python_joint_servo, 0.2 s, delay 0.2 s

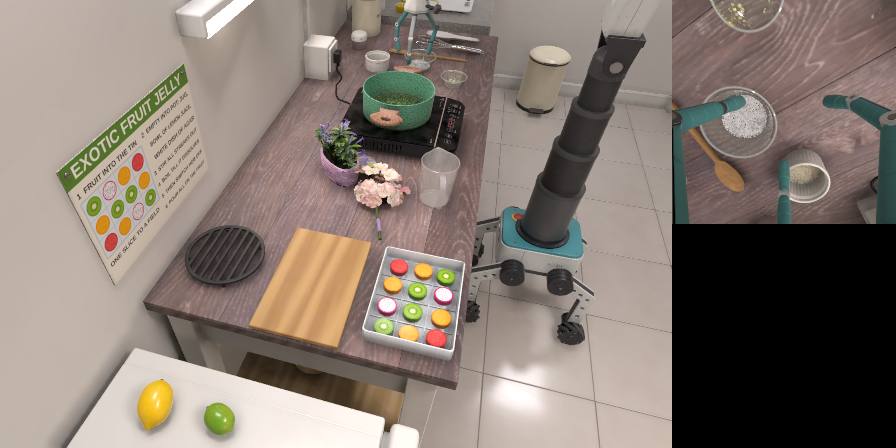R joints 69 38 -81 99 73 -89 31, 588 -161 85, -1 0 -100, 88 48 -1, 106, tips 0 -59 199, 51 30 200, -51 30 200. Torso joints 500. Base. Camera 413 1464 808, 20 -69 -69, -96 -27 0
arm.servo_j([1.203, 0.661, -1.412, 1.720, 1.275, -1.552, 0.537])
arm.gripper.move(0.106)
arm.move_thumb(0.000, -0.059, 0.199)
arm.move_index(0.051, 0.030, 0.200)
arm.move_middle(-0.051, 0.030, 0.200)
torso.move(0.500)
base.move(0.000, 0.000, 0.000)

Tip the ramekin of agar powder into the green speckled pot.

arm.servo_j([1.269, 0.485, -1.393, 1.252, 1.297, -1.523, 0.247])
arm.gripper.move(0.105)
arm.move_index(0.052, 0.030, 0.200)
